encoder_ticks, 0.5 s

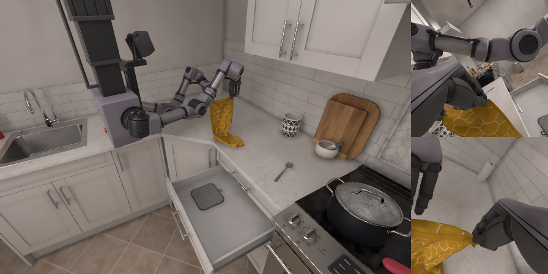R joints 81 -6 54 25 -106 -32, 698 -124 581, 0 0 -100, 62 78 0, 0, tips 14 39 125, 21 50 126, 5 52 125, -11 47 122, -28 48 109. L joints 60 -18 87 63 -110 -33, 550 -77 580, -7 -51 -85, 3 86 -52, 0, tips 14 -39 126, 20 -46 124, 5 -50 127, -11 -47 122, -28 -48 109. Torso joints 504. Base. Camera -161 -1057 1052, 48 70 -53, 82 -58 -3
2969,1974,2665,2335,841,1685,0,14,39,125,21,50,126,5,52,125,-11,47,122,-28,48,109,2726,1843,3039,2769,800,1677,0,14,-39,126,20,-46,124,5,-50,127,-11,-47,122,-28,-48,109,504,0,0,2048

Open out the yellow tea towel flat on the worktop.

2967,1974,2667,2335,841,1685,0,18,60,116,20,38,120,5,46,123,-10,47,122,-29,49,109,2725,1842,3039,2768,800,1675,0,16,-55,121,20,-42,122,5,-44,124,-11,-47,122,-28,-49,109,553,0,0,2048
